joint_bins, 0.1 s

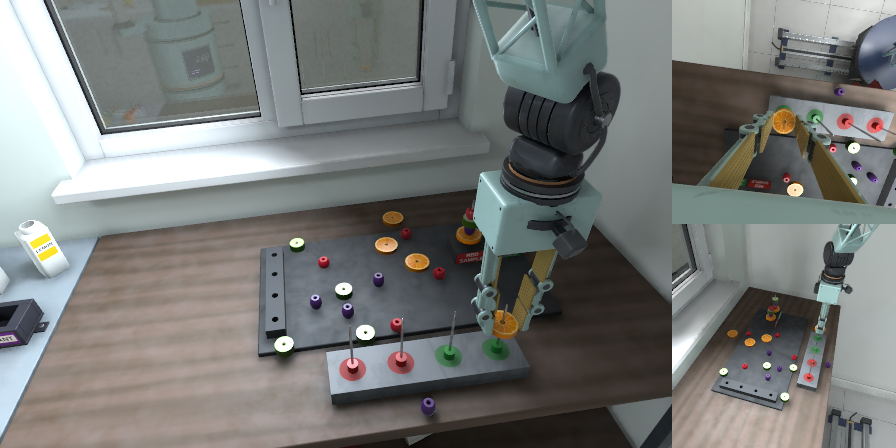R joints 31 49 99 0 32 -63, 721 -417 117, -1 0 -100, -53 85 1, 43. Torso joints 234. Base. Camera 218 -412 659, 69 38 -61, 43 -90 -7

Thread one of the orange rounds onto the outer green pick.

128 130 128 128 125 128 58 128 128 128 128
